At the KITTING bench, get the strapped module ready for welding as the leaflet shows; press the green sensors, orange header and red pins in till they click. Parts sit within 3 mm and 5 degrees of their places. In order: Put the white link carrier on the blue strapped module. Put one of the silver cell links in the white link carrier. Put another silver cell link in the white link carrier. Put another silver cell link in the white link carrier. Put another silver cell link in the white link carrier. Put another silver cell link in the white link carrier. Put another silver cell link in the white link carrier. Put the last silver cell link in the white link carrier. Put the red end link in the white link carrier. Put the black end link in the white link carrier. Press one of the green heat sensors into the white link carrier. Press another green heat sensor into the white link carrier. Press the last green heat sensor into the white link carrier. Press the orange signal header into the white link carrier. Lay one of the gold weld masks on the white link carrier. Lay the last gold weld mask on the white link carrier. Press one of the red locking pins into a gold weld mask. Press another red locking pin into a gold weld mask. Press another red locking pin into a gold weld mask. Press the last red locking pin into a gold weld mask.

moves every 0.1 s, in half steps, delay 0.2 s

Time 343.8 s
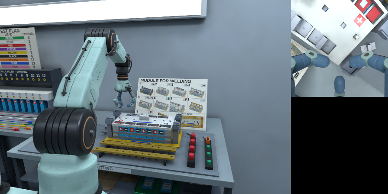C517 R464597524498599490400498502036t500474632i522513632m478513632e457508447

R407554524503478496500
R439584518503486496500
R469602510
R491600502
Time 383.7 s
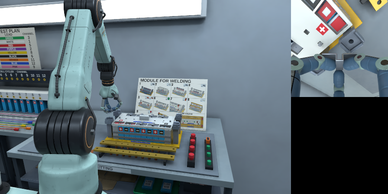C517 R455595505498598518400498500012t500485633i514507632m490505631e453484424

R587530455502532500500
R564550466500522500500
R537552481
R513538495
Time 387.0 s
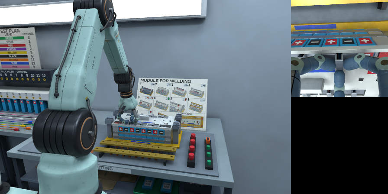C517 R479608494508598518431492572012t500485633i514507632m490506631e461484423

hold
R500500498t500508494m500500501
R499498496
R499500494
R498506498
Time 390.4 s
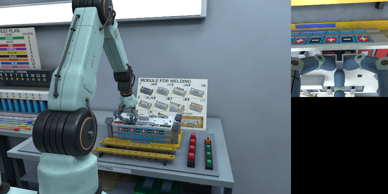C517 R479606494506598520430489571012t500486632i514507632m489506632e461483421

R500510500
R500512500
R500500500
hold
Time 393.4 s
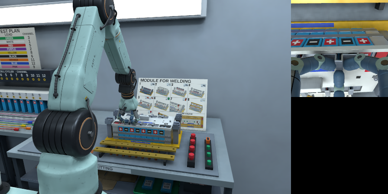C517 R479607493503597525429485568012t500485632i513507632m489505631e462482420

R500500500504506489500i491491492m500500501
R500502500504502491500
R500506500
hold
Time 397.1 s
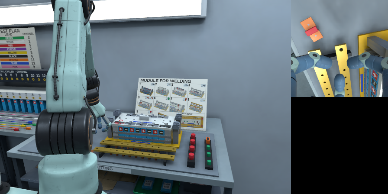C517 R442610473508599515583485554027t500478632i519511632m481511632e448477414

R456554475500562510500
R471546484499536506500
R485534493499514504500
R495518497
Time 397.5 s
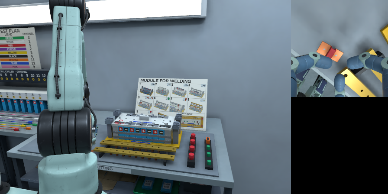C517 R432621467507599511599493507027t500478632i519511632m481511632e442482421

R498506498
hold
hold
R500512502
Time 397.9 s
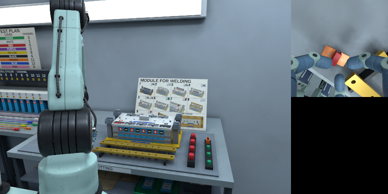C517 R430625466506599511600494504027t500478632i519511632m481511632e440484424

R498524502
R498528502
R500526500
R500516500
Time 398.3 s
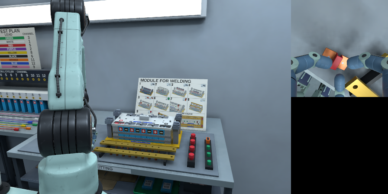C517 R430628466506599510600494505027t500478632i519511632m481511632e440486426

R500506500
hold
Rt500505500i496498500m504498500
hold
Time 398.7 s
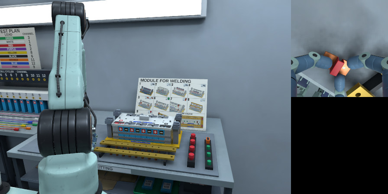C517 R430631467506599511600494504027t500478632i519511632m481511632e439488429

Rt500505500m504498500
Rt500504500i496498500m504497500
Rt500498500i496497500m504497500
Rt500499500i500499500m500499500
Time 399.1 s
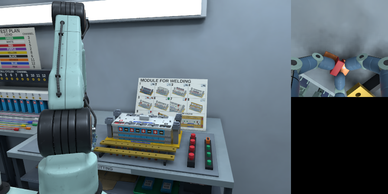C517 R430631467506599511600494505019t500483633i515509632m485509632e439488429

Rt500502498i498498498m502498498
Rt500507497i496497496m505497496
Rt500508496i493496495m507495495
Ri495496496
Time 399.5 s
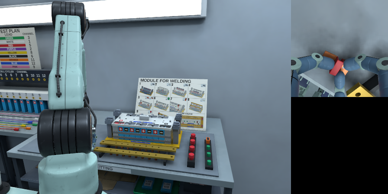C517 R430631467506599511600494505016t500483632i513508632m487508632e439488429

Rt500507496i495495497m505494496
Ri497494498
hold
R500498500i498494498
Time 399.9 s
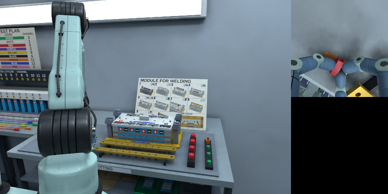C517 R430631467506599511600494505011t500484632i510508630m490508631e439488429

R500484500
R502466500500496500500m503493497
R507442506498484500500
R514426511496468499500
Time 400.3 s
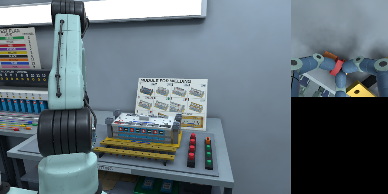C517 R430629467506599511600494505011t500484632i509508631m491508631e439487428

R523430519492446498500i499494497m502493497
R529444526489428496500
R530452531488418498500
R530456531490414500500
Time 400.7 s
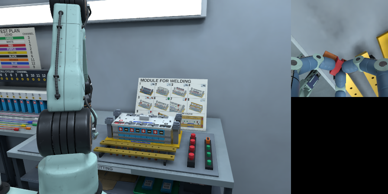C517 R434614470504600509594493535011t500484633i509507631m491507631e444480418

R533462529492416500500t500508495i500493498m501493497
R533464529492416500500
R531468529492418500500
R531470529493418503500
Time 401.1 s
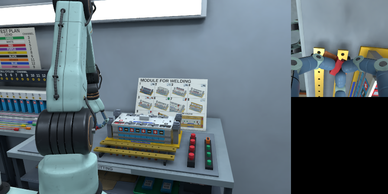C517 R441605476501600504555496583011t500483633i509507631m491507631e448478415

R533472529493416505500
R533474529493416505500
R531480529495418505500i501493498m500493497
R533482529494418507500
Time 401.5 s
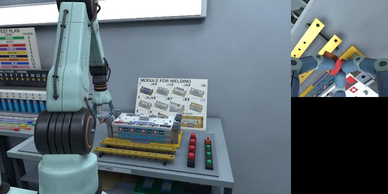C517 R448599482499600498496502600011t500483633i510507631m491507631e451479417

R533486529496418507500
R531490529496418509500
R531498529496416509500
R531508527498418512500
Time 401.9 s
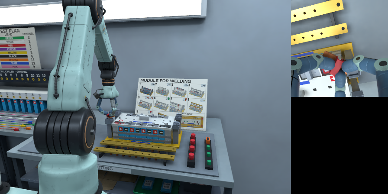C517 R455595488496600493439503579011t500483633i510507631m490507631e453481421

R529528526498430510500
R526546524498444508500
R516548513499468504500
R505538505502490502500
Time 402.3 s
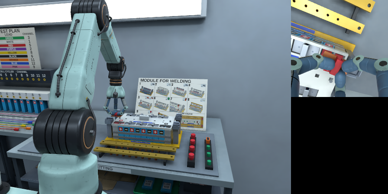C517 R461599494494599488406499534011t500483633i510507631m490507631e457487428

R500520500t500509494m500493498
hold
hold
R500500500
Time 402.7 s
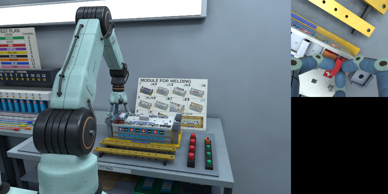C517 R463606495493599488403497525011t500483633i510507631m490507631e458492433

R500504502500500502500
R498510502497500505500
R500512502
R500510502
R500510500
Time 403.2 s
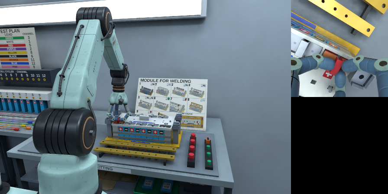C517 R463607495492599487403495525011t500483633i510507631m490507631e458493434

R500510500
R500506500
hold
hold
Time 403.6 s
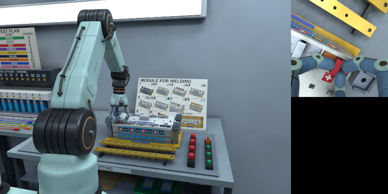C517 R463609495491599486403495525011t500483633i510507631m490507631e459494435

Rt500505496i500497499m500497499
Rt500501500i499500500m501500500
Rt500498500i502501500m498501500
Rt500496500i504502500m496502500
Rt500496500i505502500m495502500
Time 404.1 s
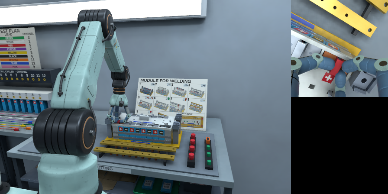C517 R463609495491599486403495525012t500483633i510507631m491507631e459494435

Rt500497500
Rt500499500
Rm497501502
R500494500m496502502
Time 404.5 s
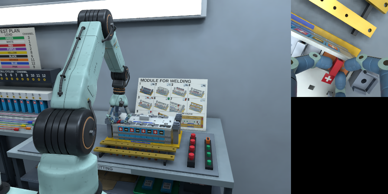C517 R463609495491599486403495525020t500478633i515509631m488509630e459494435

R500480500
R500460500t500501500m496502501
R500438500i502501501m498500501
R500434500
R500448500m499500501
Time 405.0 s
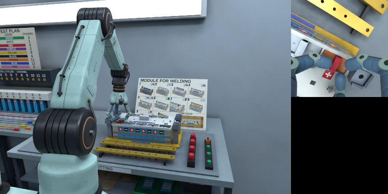C517 R463605495491599486403495525023t500479633i515510631m484511632e458492433

R500470500i502500501
R500488502i501500501m499500500
hold
hold
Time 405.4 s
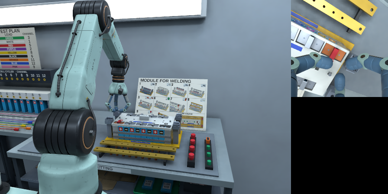C517 R463594495491599487403495525024t500479633i517510632m483510632e458488429

hold
B500502500
B500507500
R500500500 B501514500
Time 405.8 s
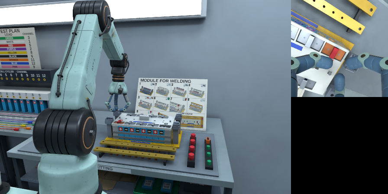C517 R463593495491599486403495525025t500479633i518510633m482510632e458488429

B501521499
B501527499
B501531499
R498500500 B502533500
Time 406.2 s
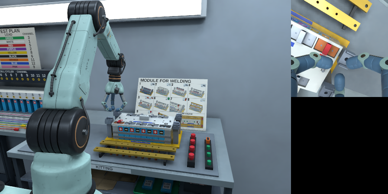C517 R457593497491599486403495525025t500479633i518510633m482510632e453488430

B502532500
B501530499
B501527499
B501522500
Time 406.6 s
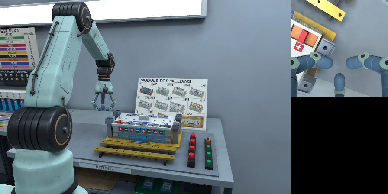C517 R443593501491599486403495526025t500479633i518510633m482510632e440488434

B501516500
B500508500
hold
hold
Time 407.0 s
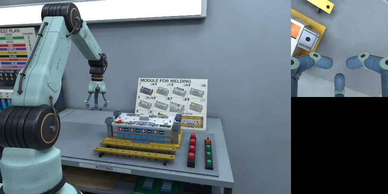C517 R434593504491599486403495526025t500479633i518510633m482510632e430488437

hold
hold
hold
hold
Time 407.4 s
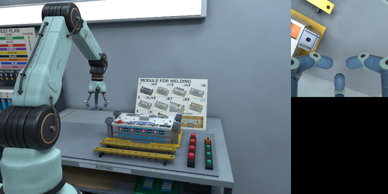C517 R435593503491599486403495526025t500479633i518510633m482510632e430488437

R498500500t500499500i501501500m499500500
R489496506500506498500
R473494513501516496500m499501500
R444504525499534494500i501500500
R417518538500552490500
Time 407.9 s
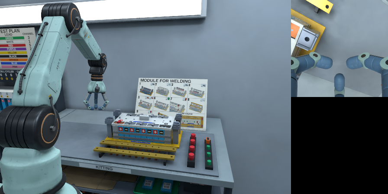C517 R434593504491599487404495527026t500479633i518511633m482510632e429488437

R398530548502564488500
R391538551502568488500
R390542549504570491500
R389546551504570491500
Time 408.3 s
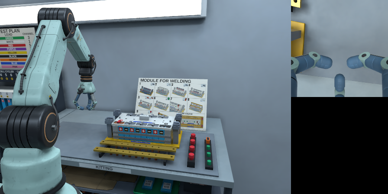C517 R417596512494599489419501559028t500478633i519511633m481511632e422492442

R392548549506570493500
R392550549506570493500
R394552549506570493500
R396556548507566493500
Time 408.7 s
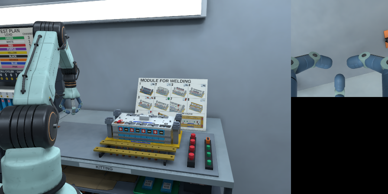C517 R394606523497600494460504591028t500478633i519511633m481511632e410502451

R405558546507560495500
R414556539507554497500
R443544527506534499500
R470532516504516501500
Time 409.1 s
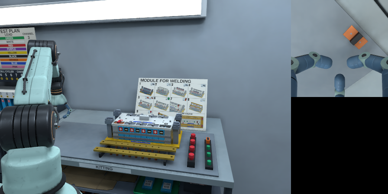C517 R371618533500600498508502600028t500478633i519511633m481511632e397520459

R488516508
hold
hold
hold
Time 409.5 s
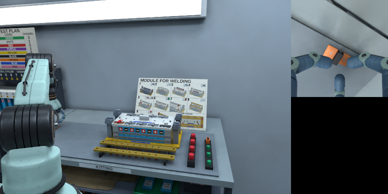C517 R363625537500600500525500597028t500478633i519511633m481511632e392530462

hold
R502512500
R504524501
R502530500
